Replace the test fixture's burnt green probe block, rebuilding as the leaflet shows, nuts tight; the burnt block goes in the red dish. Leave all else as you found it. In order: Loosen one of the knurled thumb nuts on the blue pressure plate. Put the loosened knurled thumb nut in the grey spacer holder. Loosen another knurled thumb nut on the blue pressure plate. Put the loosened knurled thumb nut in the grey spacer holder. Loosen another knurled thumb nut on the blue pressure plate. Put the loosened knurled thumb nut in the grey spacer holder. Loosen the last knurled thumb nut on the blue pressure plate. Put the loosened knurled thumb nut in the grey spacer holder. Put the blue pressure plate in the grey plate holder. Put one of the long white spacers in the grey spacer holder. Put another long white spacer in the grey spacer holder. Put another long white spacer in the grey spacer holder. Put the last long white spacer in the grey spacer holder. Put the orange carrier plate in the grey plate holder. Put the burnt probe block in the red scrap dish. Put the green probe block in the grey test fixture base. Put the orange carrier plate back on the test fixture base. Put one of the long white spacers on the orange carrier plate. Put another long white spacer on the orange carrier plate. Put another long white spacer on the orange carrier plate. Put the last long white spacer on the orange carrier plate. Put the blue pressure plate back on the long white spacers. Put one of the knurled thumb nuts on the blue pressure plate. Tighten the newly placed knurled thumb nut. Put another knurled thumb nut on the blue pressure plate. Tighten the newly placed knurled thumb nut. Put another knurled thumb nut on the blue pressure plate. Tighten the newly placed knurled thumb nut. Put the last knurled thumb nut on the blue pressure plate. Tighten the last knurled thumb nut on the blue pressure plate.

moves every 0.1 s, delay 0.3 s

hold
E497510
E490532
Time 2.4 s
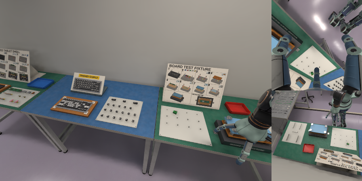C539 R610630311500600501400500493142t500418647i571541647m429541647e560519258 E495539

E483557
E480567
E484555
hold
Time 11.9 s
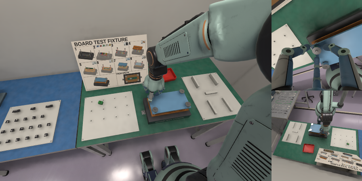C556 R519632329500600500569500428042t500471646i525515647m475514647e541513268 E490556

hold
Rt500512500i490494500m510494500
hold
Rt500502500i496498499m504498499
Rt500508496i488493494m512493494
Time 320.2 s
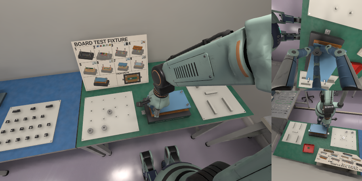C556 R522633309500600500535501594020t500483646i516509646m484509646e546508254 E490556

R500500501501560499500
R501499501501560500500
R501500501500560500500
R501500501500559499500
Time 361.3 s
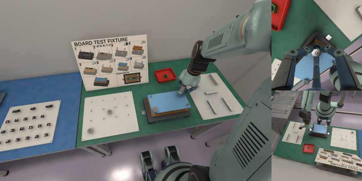C556 R561633336500600500533500406020t500482645i515509646m483509646e550514271 E490556

Rt500513494i479493489m521488488
Rt500515492i477492486m524487485
Rt500517491i475490484m526486483
Rt500509496i486495493m514492493
R499498499500499500500t500499500i500500501m500499500
R499498499500492500500t500497500i502501500m498501500
R500499500500483500500t500496500i503502500m496502500
R500500500500470500500t500495500i505503499m495503499
R500500500500455500500i506503500m496503500
R500500500500446500500i504502500m498502500
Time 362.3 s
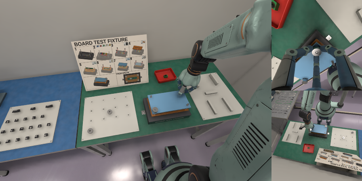C556 R561633336500600500545500411026t500478646i517510647m481510647e550513271 E490556

R500500500500444501500
R500500500500442501500
R500500500500443500500
R500500500500443500500
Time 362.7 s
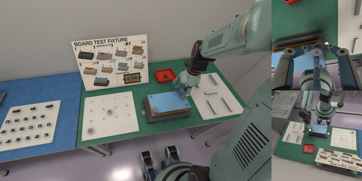C556 R561633336500600500590500456035t500475646i522513646m477512646e550513271 E490556

R500500500500443501500
R500500500500443501500
R500500500500443500500
R500500500500443500500
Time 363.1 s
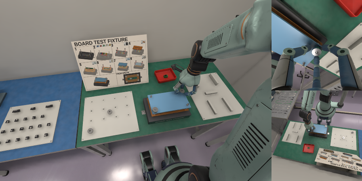C556 R561633336500600500592500539035t500474646i522513646m478513646e550513271 E490556

R500500500500443500500
R500500500500444501500
R500500500499443501500
R501500500500444500500
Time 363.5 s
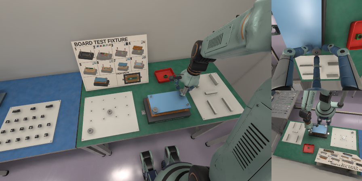C556 R561633336500600500519500598035t500474646i522513646m478513646e550513271 E490556

R500500500500443500500
R500500500500443500500
R500500500500443500500
R500500500500444500500
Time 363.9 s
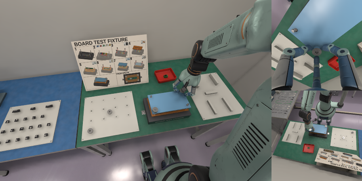C556 R562633336500600500447500585035t500474646i522513646m478513646e550513271 E490556

R500500500500443501500
R500500500500443501500
R500500500500443500500
R500500500500443500500
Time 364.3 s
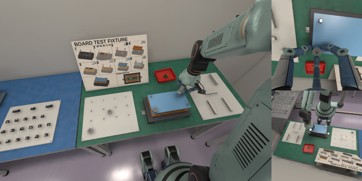C556 R561633336500600500401500515035t500474646i522513646m478513646e550513271 E490556

R500500500500443500500
R500500500500457500500
R500500500500479500500
R500500500500494500500
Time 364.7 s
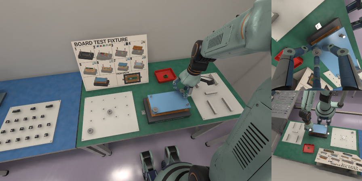C556 R561633336500600500424500435035t500474646i522513646m478513646e550513271 E490556

hold
hold
hold
hold
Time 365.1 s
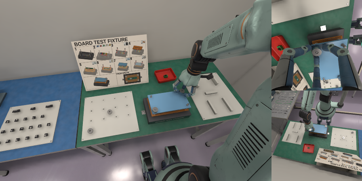C556 R561633336500600500447500415035t500474646i522513646m478513646e550513271 E490556

R500501500
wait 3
Rt500504500i496498500m504498500
hold
Ri496498500m504498500
Rt500504500i496497500m504498500
Ri496497500m504498500
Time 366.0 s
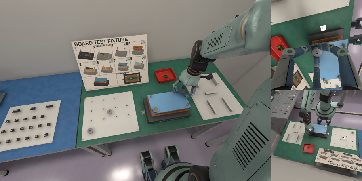C556 R561633336500600500447500415032t500476646i521512646m479512647e550513271 E490556

Rt500504501
Rt500503498i494497497m506497497
Rt500511494i484491491m516491491
Rt500518490i476486484m524486484
Rt500519490i475486483m525486483
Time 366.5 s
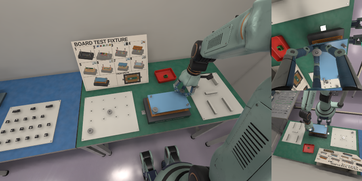C556 R561633336500600500447500415023t500481647i517510647m483510647e550513271 E490556

R500499500500513500500
R500499500500537500500
R500499500500554500500m524485484
R500499500500559500500i475489485
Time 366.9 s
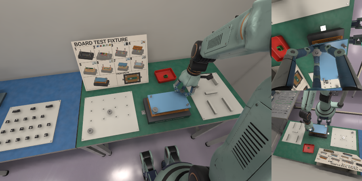C556 R561633336500600500441500420020t500482645i516508646m484510646e550514271 E490556

R500499501500559499500
R500499501500559499500
R500499501500560499500
R500499501500559500500
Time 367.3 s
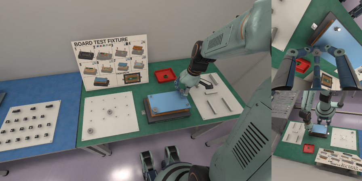C556 R561633336500600500400500491020t500482645i516508646m484510646e550514271 E490556

R500499501500559500500
R501499501500560499500i474490484
R501499501500559499500
R501499501500559499500
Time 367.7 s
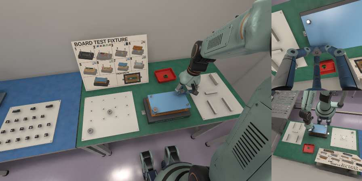C556 R561633336500600500432500573020t500482645i516508646m484509646e550514271 E490556

R501499501500559500500
R501499501501560500500
R501499500500559499500
R501499500500559499500
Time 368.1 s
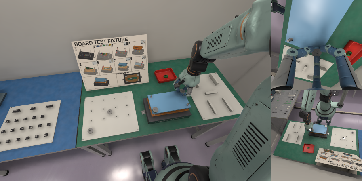C556 R561633336500600499515501599020t500482645i516508646m484509646e550514272 E490556

R501499500500558499500
R501499500500559500500
R501499500500560500500
R501499500500560499500
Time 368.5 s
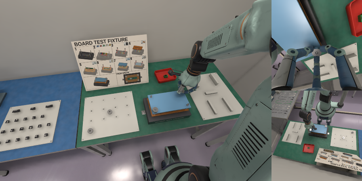C556 R561633336500600500586500551020t500482645i516508646m484509646e550514271 E490556

R501499500500559499500
R501499500500559499500i474491485m524484484
R501499499500560499500
R500499499500560500500
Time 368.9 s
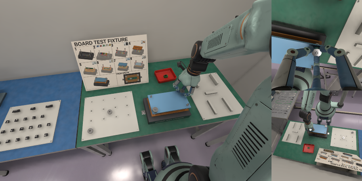C556 R561633336500600500594500465020t500482645i516509645m484509646e550514271 E490556

R500499499500546500500
R500499499500523500500i476489485m526486483
hold
hold
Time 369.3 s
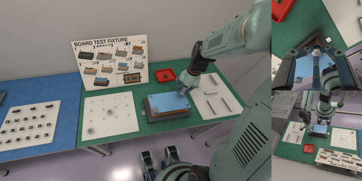C556 R562633336500600500537500407020t500482645i514510645m482508646e550514271 E490556

R499499500500498500500t500514493i482491490m520489488
R499499500500496500500t500505498i493497497m507496497
R500499499500488500500t500499500i501500500m499500500
R500500499500477500500t500497500i503501500m498501500
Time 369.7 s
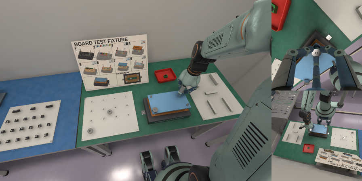C556 R562633336500600500534500406020t500482645i515510646m483508646e550514271 E490556

R499500500500462500500t500496500i504502500m497502500
R499500500500449500500
R500500500500444500500i503502500m497502500
R501500500500443501500t500498500i503501500m498502500
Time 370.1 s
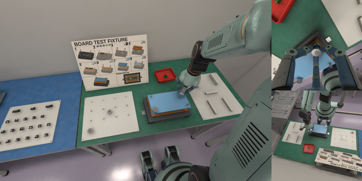C556 R561633336500600500564500423027t500478646i517511646m480509646e550514271 E490556

R500500500500443501500m499502500
R500500500500444500500t500498501i502500501m500502500
R500500500500444500500
R500500500500443501500
